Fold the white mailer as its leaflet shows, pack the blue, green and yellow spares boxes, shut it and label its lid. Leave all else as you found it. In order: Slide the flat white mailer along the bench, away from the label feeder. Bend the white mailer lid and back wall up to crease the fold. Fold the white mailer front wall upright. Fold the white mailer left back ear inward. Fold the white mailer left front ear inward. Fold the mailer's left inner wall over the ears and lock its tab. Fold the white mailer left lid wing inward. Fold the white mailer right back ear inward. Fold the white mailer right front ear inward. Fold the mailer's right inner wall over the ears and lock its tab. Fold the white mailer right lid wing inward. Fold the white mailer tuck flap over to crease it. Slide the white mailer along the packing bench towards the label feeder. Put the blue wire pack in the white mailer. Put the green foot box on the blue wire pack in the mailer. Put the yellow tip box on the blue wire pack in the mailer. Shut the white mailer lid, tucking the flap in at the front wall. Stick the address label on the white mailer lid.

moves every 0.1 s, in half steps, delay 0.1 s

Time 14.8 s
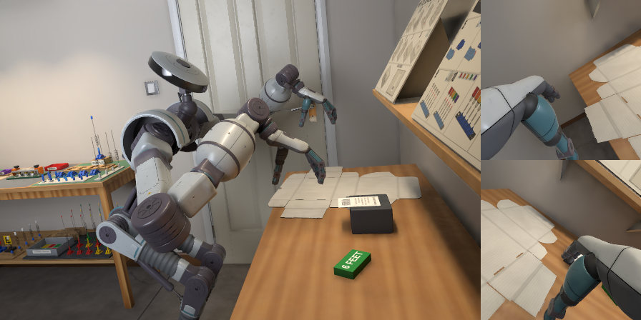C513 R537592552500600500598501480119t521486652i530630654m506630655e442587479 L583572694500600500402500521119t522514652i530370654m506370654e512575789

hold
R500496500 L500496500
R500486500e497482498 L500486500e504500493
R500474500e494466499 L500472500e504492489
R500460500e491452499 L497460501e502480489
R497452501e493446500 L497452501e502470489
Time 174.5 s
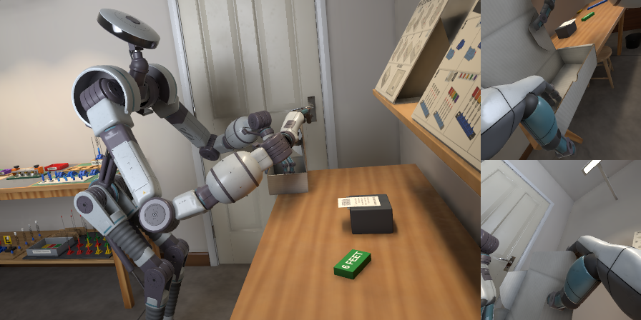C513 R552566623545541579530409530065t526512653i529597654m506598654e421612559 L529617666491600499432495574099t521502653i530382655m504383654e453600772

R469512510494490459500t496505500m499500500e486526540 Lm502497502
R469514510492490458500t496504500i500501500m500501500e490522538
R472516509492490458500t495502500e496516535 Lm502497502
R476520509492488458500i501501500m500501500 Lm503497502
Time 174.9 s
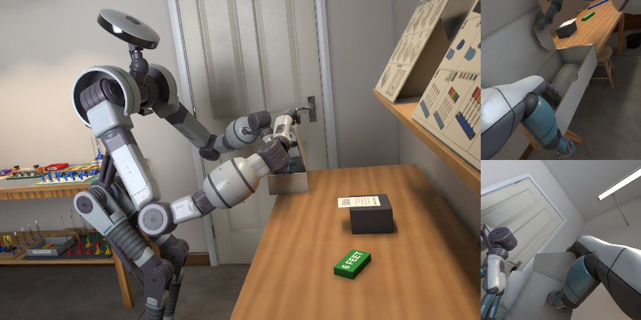C513 R545567624550533580503407536064t526513653i529598654m506598654e419616565 L529617666492600499432495573099t521502653i530382655m505383654e453600772

R480524507491488460500t495501500m500501500
R483526506488486461500 Lm503496502
R487530506487486462500
R493536505487484462500i501499500
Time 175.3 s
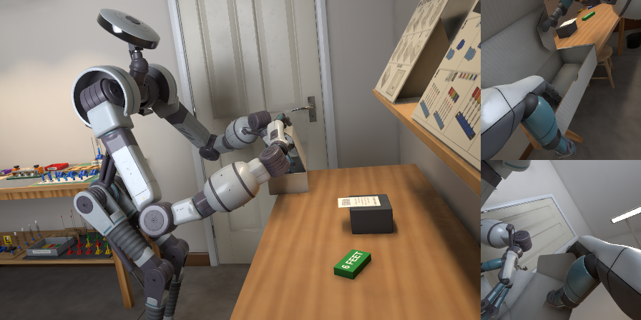C513 R540570625551525582476412541064t528515654i529600654m506599654e420617569 L529617666492600499432495573099t521502653i530382655m505382654e453600772

R502546504486484469500
R512552503486486476500 Lm502499502
R522548501490492494500
R529540498498500511500 Lm502501502
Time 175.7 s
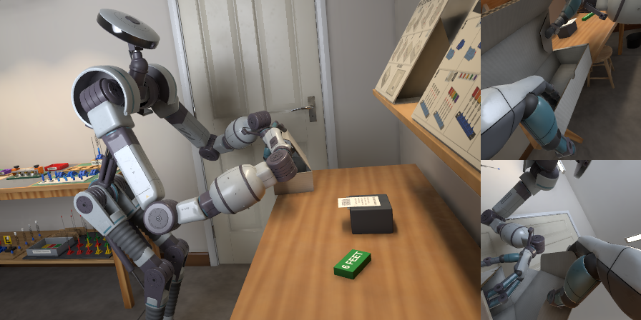C513 R539576625548521585456422544066t526516654i529606654m506599654e424616570 L529617666492600499432495573100t521502653i530382655m506379654e453600772

R523512497504506525500e493500492
R512488495509510533500e478506490 Lm501502502
R505468496511514537500e470508487 Lm501503502
R501466494512516535500t499499500e466510487 Lm500503502
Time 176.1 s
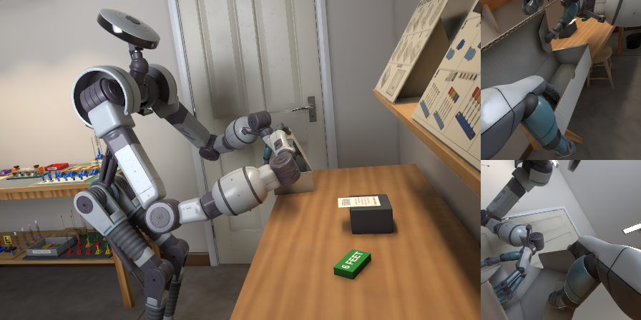C513 R541576625547525585472413541068t522514654i530606654m506599654e422616569 L529617666492600498432496573100t521502653i530382655m507379654e453600772

R505474491514514536500
R510488490516512537500 Lm500504502
R515500490516512537500
R516506488514512536500 Lm500504503
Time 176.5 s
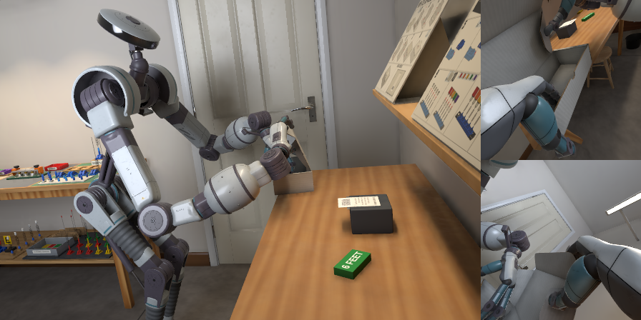C513 R542571623548530583499406535066t522513654i530600654m506599654e416617566 L529617666491600498432496574100t521502653i530382655m506380654e453600772

R518508489516510537500 Lm500505503
R518508489516510537500
R518508489517510535500e482496476
R518506489515510534500 Lm500505502
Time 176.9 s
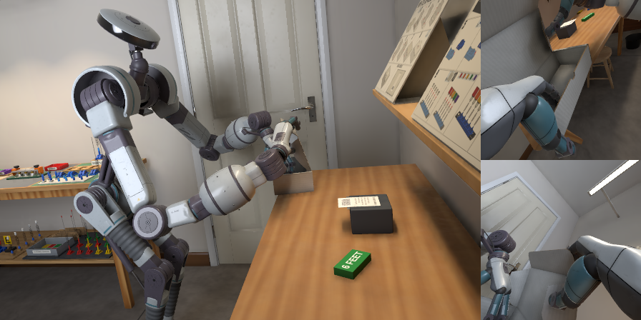C513 R545572621545534583526406524066t522513654i530600654m506599654e413617562 L529617666492600498433496574100t521502653i530382655m506380655e453600772

R518508489515510534500 Lm500506502
R518506489516512537500
R518508489516512537500
R518506489514510536500
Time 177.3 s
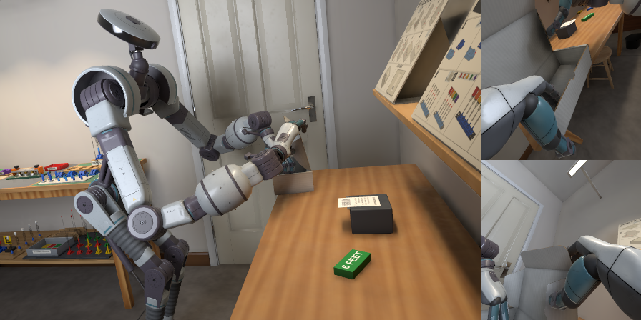C513 R548573619542536583547413514066t522513654i530599654m506599654e411615556 L529617665492600498433496574100t521502653i530382655m506381654e453600772

R516506488515510534500t500501499i500504500m500504500 Lm500506502
R513506482517510535500e490464437 Lm500507502
R501510470517506535500i500503500
R492512454519504534500t499501500
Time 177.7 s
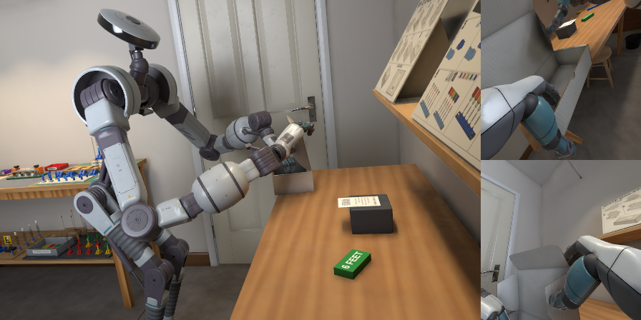C513 R550574616538537585571429500068t522513653i530602654m506602654e408607542 L529617665491600498433496574100t521502653i530382655m506381654e453600772

R488514437522500534500
R490514429520496533500 Lm500507502
R497508450513496521500
R503506479 Lm500508502
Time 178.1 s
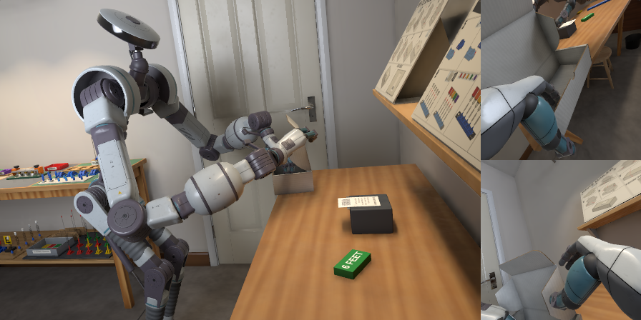C513 R547576604529533590585448492068t521514653i530602654m506602654e404602533 L529617665492600498433496574099t521502653i530382655m506381654e453600772

hold
R503502502
hold
hold
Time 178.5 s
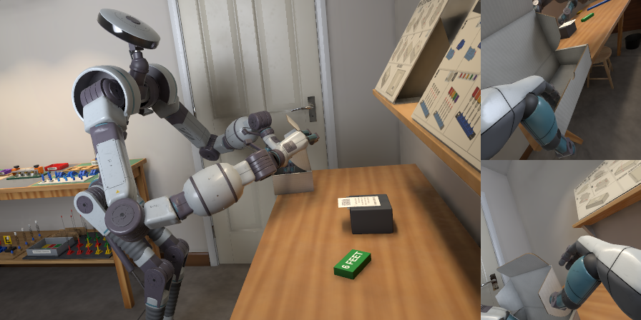C513 R547576603528532590586449492068t521514653i530602654m506602654e404602533 L529617665492600498433496574099t521502653i530382655m506381654e453600772

hold
R502502504 Lm500508502
hold
hold
Lm500509502
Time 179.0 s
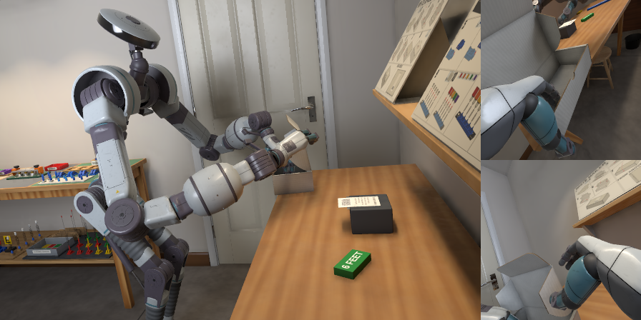C513 R547576603528533590586449492068t521514653i530602654m506602654e404602533 L529617665492600498433496574099t521502653i530382655m506381654e453600772

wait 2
R504506472507498508500
R504510449510496515500
R504508454509496512500e499486481
Re502492489
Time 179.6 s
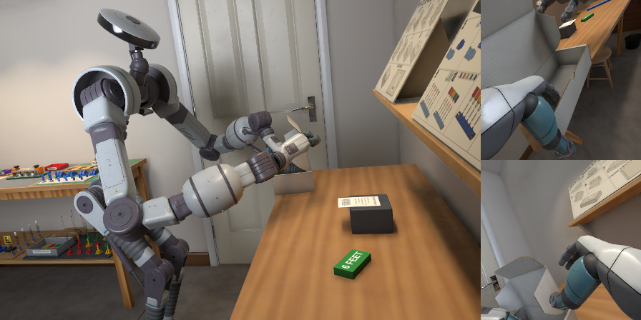C513 R547577597525530592589455491068t521514653i530602654m506603654e403601532 L529617665492600498433496574099t521502653i530382655m506381654e453600772

hold
Lm501509503
hold
R499502481t500496500i500503500m500503500 L495524504507500511500
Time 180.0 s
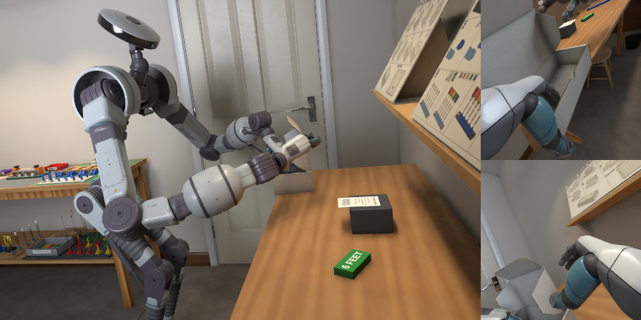C513 R547577596524530593589456491068t521514653i530602654m506603654e403600531 L529617665492600498433496574099t521502653i530382655m506381655e453600772

R493500452t500493500i500507500m500507500 L498518503505500507500m500510502
R486498420498502503500 L506516490503500506500
R479496400498506508500 L517516466504502509500
R476498398496514511500e448454442 L529514445506506510500
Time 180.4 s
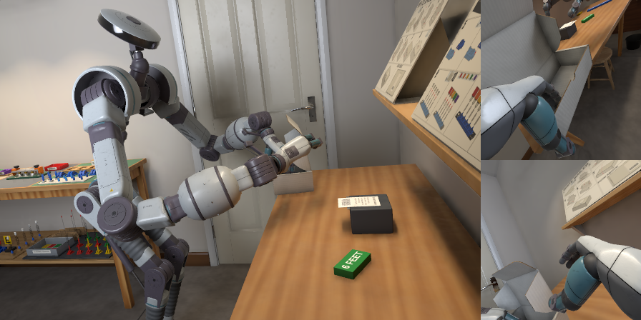C513 R545576583525531592590458490081t521508653i530609654m506609654e399598526 L531617663493600498433497574094t521502653i530382655m505392655e454601770

R477504413492522518500 L534514430504508509500m501498501
R479506425489526523500 L538514427503508506500m501491501
R477508431489528526500 L538514427503508506500m501488501
R478508434490530525500 L537514429503508506500t500499501m501487501
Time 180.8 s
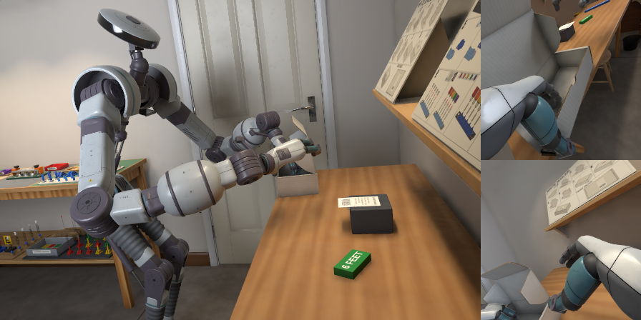C513 R540578566534541584593470477081t521507653i530609654m506609654e386581509 L538617649491600499437495577094t522503653i530382655m506393655e465602756

R478508434489530523500 L538514427501508505500m501486501
R477508436489528523500e459398444 L538516427501508505500m501486501
R478506434488528525500e463434467 L539516428501508505500m501486501
R480508435489530526500e468464484 L538516427503508506500m501487501
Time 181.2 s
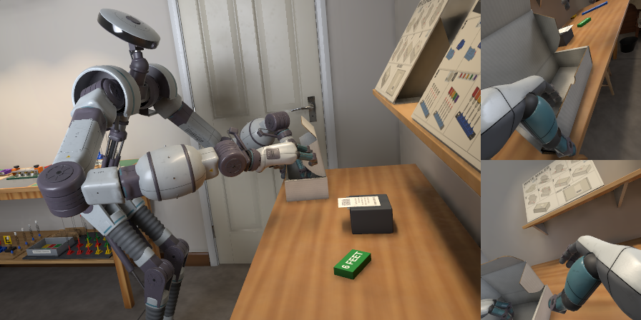C513 R535580552542554573590483460081t521507653i530609654m506609654e377560497 L546616635491600499441495580099t522503653i530382655m506385654e474601743

R484508433489530526500 L538516427503510506500t499498500m501488501
R484510433489530526500 L539516425502510504500
R484508433488530525500 L540518426502508504500
R481508433488530525500 L538516430503508506500
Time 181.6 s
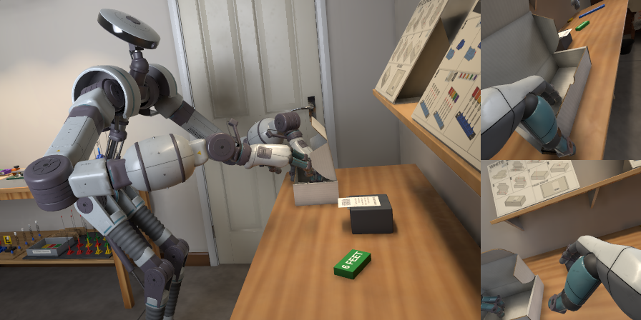C513 R531581538546567559582495442081t521507653i530609654m506609654e373556495 L554616621492600500445496583101t521502653i530382655m506379654e481599729

R483508434490530525500 L534516434503508506500
R483510434489530526500 L522510450m500496501
R484512435489530526500 L506498473504504505500t500497500i500502500m500499500
R483508434488530525500 L492472493t500494501i500505501m500502500
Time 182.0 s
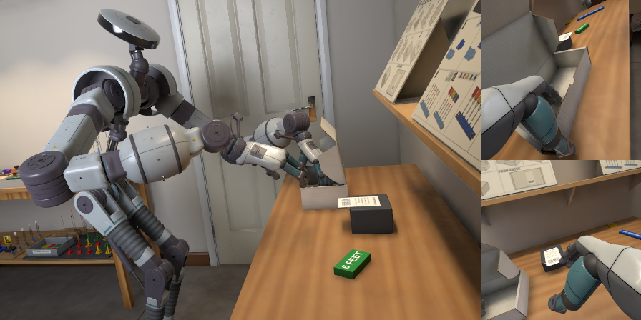C513 R527583524544578544568503427081t521507653i530609654m506609654e373553494 L558616611491600501448495585101t521501653i530383655m506377655e486596720

R482508436488528525500 L486436501t500492501i500506501m500504500
R481506438487528527500e525490496 L485406505t500503500i500498500m500504500
R481508438488530528500 L483398509
R482510436489530526500 L481412517t500506499
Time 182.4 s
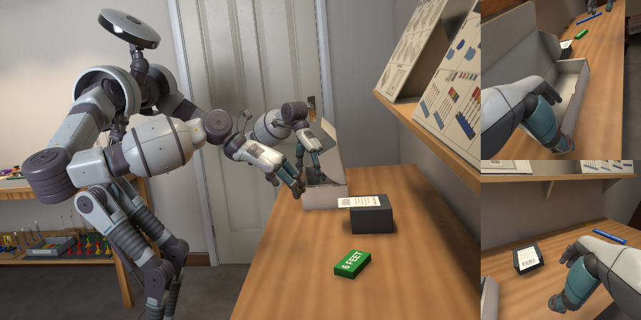C513 R523585510538588528550506414081t521507653i530609654m506609654e377551493 L555600612490599502449493586097t521500654i530384655m506381655e490591719

R483514437489528526500 L479436527m500501500
R483512437488528528500 L479460548499498502500
R484510440488528528500 L482472575497496498500
R483510437488530528500 L488482597494494494500
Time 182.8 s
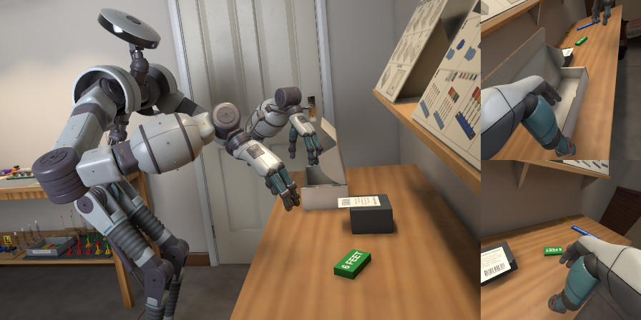C513 R519587496526595515531507405081t521507653i530609654m506609654e384552494 L551590621491600501447495585099t521502653i530383655m506382655e490590727

R485512438489530526500 L492486609492492491500
R485512438489530526500 L495490613492490491500
R485514438488528528500 L495492613492490491500
R486512441489526526500e552502507 L496492611492490491500e441514593
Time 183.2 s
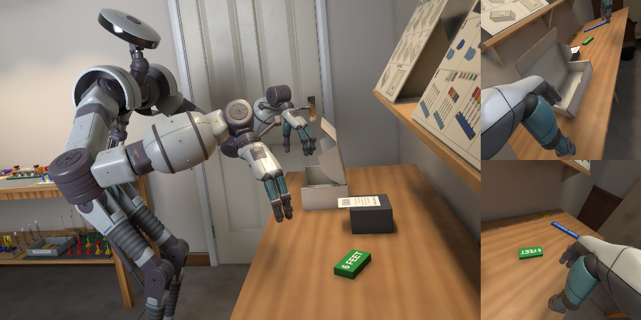C513 R515589483511599504509503400081t521507653i530609654m506609654e393555496 L550587643498600494442504581099t521502653i530383655m506382655e481593747

R488512449491522523500e545498505 L496492611492490491500
R491508464493516517500 L495492613492490491500
R497504485497508510500 L497492614492490491500
L495492613492490491500
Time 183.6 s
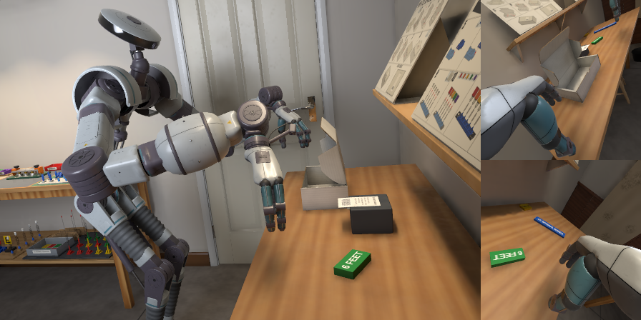C513 R513590474500600499497499400081t521507653i530609654m506609654e399554497 L549585666506599487437514576099t521502653i530383655m506382655e467594766

R501502503 L495492613493490489500
L493492612493490489500e420492578
L495492613492490491500e418492570
L496492611492490491500e416492565
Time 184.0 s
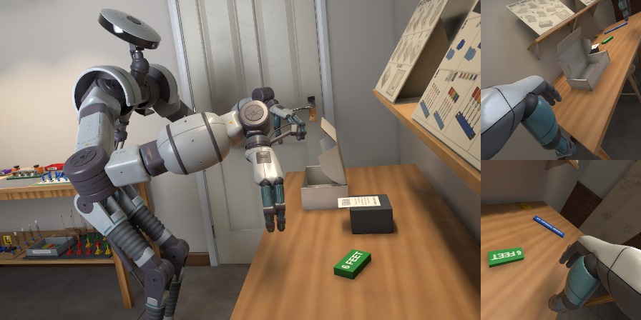C513 R513590475500600499497499400081t521507653i530609654m506609654e400554497 L549583689515597482433523571099t521502653i530383655m506382655e451593783

L496492611492490491500e415490559
L494494610493490489500e415492550
L494494610493490489500e417496540
L493494612493490489500e418502529
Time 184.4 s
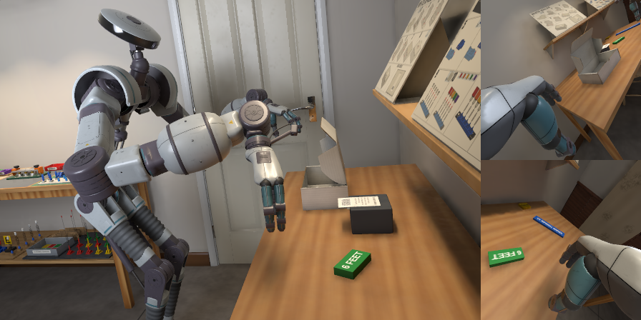C513 R513590475500600499497499400081t521507653i530609654m506609654e400554497 L548582711524594477431533564099t521502653i530383655m506382655e433592793

L495492613492490491500e424504519
L495494604493490492500e434506510
L497496589495492493500
L499498562496494495500
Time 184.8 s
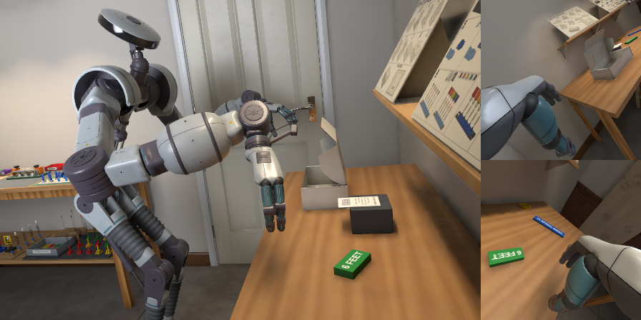C513 R513590475500600499497499400081t521507653i530609654m506609654e400554497 L547580732532591474429541557099t521502653i530383655m506382655e419593796

L499500530
hold
L501500498
hold
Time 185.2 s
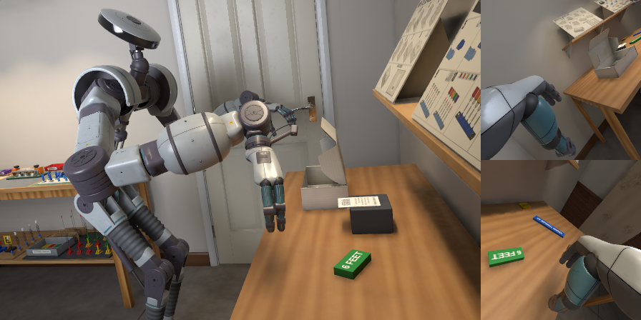C513 R513590475500600499497499400081t521507653i530609654m506609654e400554497 L547580736533591473429542556099t521502653i530383655m506382655e417593796

hold
hold
L498500499
R498498499 L497498501
L497498501
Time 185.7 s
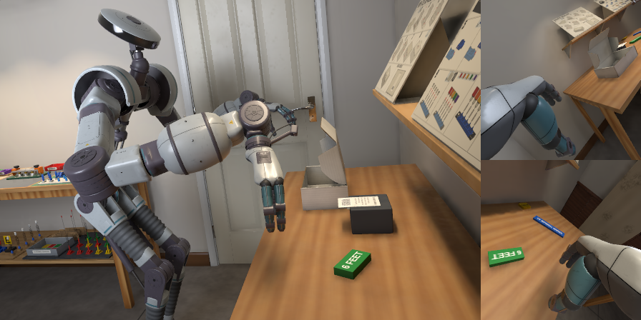C513 R513590475500600499497499400081t521507653i530609654m506609654e400554497 L547580736533591473429542556099t521502653i530383655m506382655e417593796

hold
hold
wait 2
B501497500
B503494500
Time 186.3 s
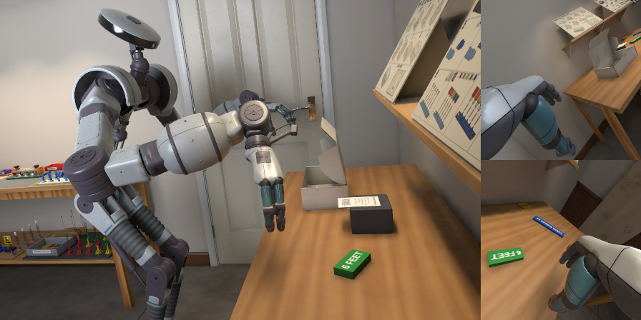C513 R513590474500600499497499400081t521507653i530609654m506609654e400554496 L547579736533591473429542556099t521502653i530383655m506382655e417593796

B506489500
B508485500
B510481500
B512477500
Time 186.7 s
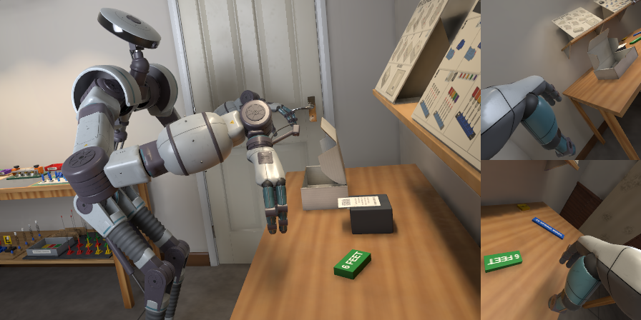C513 R514590468500600499497499400081t521507653i530609654m506609654e401554490 L548579730533591473429542556099t521502653i530383655m506382655e418593790

B513474500
B515470500
B516468500
B518465500
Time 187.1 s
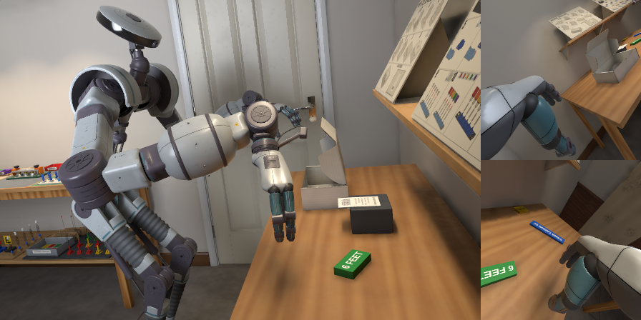C513 R517590456500600499497499400081t521507653i530609654m506609654e404554478 L551579717533591473429542556099t521502653i530383655m506382655e422593777

B519463500
B520461500
B521460500
B521459500
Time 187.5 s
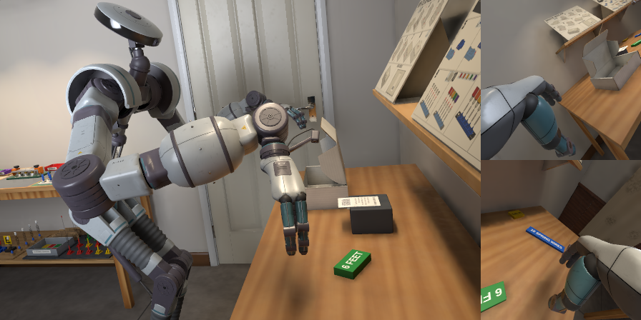C513 R522590439500600499497499400081t521507653i530609654m506609654e409554461 L556579700533591473429542556099t521502653i530383655m506382655e426593760

B521459500
B521459501
B521460501
B520460500
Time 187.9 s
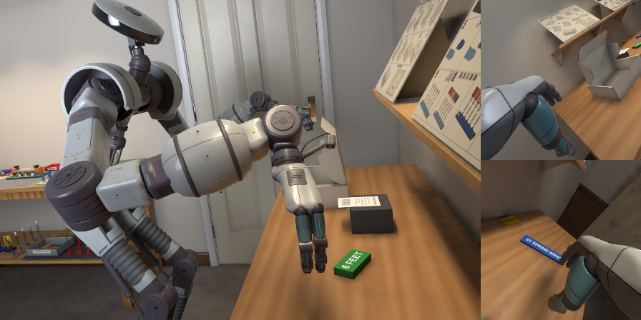C513 R527590421500600499497499400081t521507653i530609654m506609654e414554443 L560579682533591473429542556099t521502653i530383655m506382655e430593742

B520461500
B519463500
B518466500
B516468500
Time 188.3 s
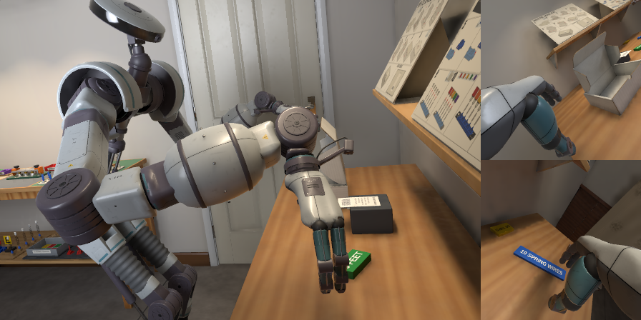C513 R531590404500600499497499400081t521507653i530609654m506609654e418554426 L565579665533591474429542556099t521502653i530383655m506382655e435593726

B515471500
B513474500
B511478500
B509482500
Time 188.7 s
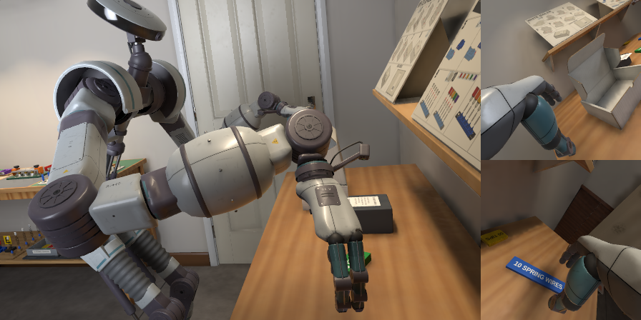C513 R534590392499600499497499400081t521507653i530609654m506609654e421554415 L568579654533591474429542556099t521502653i530383655m506382655e437593714

B508486500
B506490500
B503494500
hold
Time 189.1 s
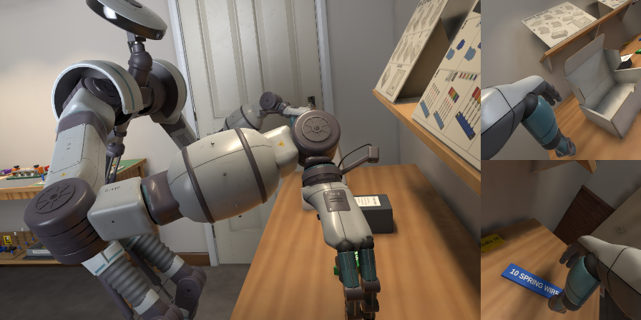C513 R535590387499600499497499400081t521507653i530609654m506609654e422554410 L569579649533591474428542556099t521502653i530383655m506382655e439593709

hold
hold
hold
hold
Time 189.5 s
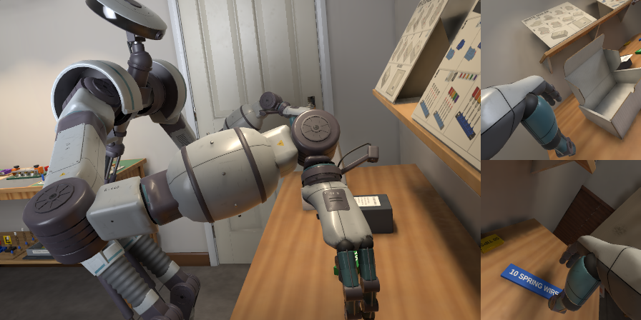C513 R535590388500600499497499400081t521507653i530609654m506609654e422554410 L569579649533591473429542556099t521502653i530383655m506382655e439593709

hold
hold
hold
R506530497500498500500t501503500i500498500m500499500
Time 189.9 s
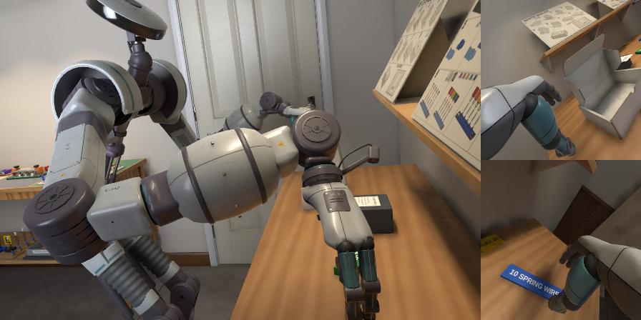C513 R535590387500600499497499400081t521507653i530609654m506609654e422554410 L569579649533591473429542556099t521502653i530383655m506382655e439593709

R516566493500496500500t501506500i500495500m500495500
R521598491500494500500i500494500
R522604490498494499500m500495500
R516600493t500505500i500497500m500499500e501530514
